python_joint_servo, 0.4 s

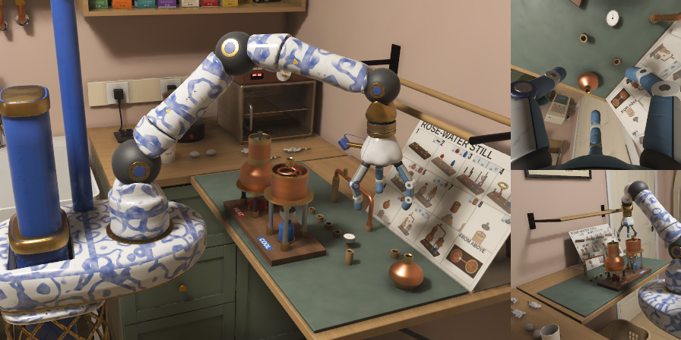R joints 3 38 -45 74 28 72 -48, 546 -271 185, 9 -5 -99, 100 3 9, 97, tips 0 -56 146, 49 28 147, -49 28 146. Torso joints 541. Base. Camera -116 -1215 708, 33 86 -38, 94 -35 3
arm.servo_j([0.047, 0.667, -0.779, 1.288, 0.495, 1.264, -0.844])
arm.gripper.move(0.097)
arm.move_thumb(0.000, -0.056, 0.146)
arm.move_index(0.049, 0.028, 0.147)
arm.move_middle(-0.049, 0.028, 0.146)
torso.move(0.541)
base.move(0.000, 0.000, 0.000)

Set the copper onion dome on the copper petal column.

arm.servo_j([0.244, 0.873, -0.735, 1.071, 0.608, 1.255, -0.929])
